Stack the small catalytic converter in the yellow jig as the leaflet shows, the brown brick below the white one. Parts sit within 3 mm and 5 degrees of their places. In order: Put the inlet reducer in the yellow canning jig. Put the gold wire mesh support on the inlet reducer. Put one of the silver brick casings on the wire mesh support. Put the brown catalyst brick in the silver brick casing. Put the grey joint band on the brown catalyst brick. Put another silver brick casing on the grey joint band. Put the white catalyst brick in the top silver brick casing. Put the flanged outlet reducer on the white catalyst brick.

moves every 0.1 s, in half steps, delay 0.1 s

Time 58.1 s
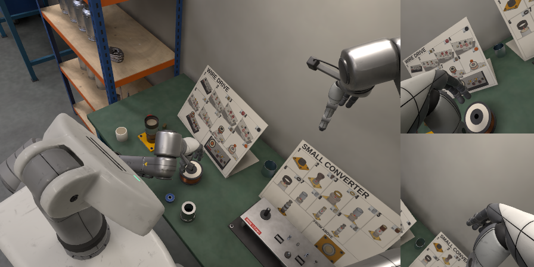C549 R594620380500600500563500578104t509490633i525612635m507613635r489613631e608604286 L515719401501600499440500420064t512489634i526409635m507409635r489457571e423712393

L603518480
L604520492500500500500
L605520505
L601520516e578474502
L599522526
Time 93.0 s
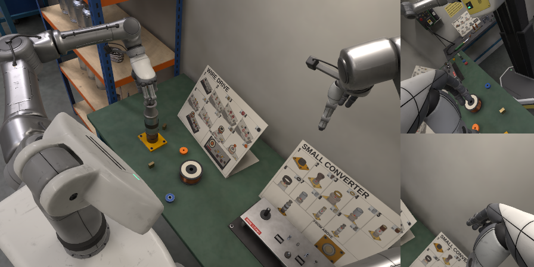C549 R594620380500600500563500578104t509490633i525612635m507613635r489613631e608604286 L465683450502600500442501582054t513484634i525414636m507414636r489456571e383630421

hold
hold
hold
hold
hold
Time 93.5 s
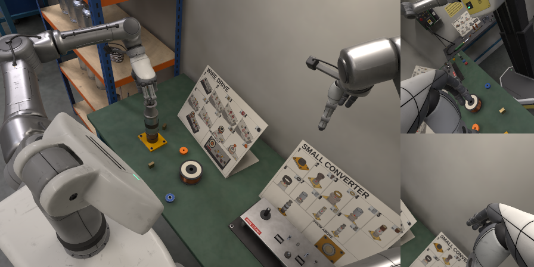C549 R594620380500600500563500578104t509490633i525612635m507613635r489613631e608604286 L465683450502600500442501582054t513484634i525414636m507414636r489456571e383630421

done
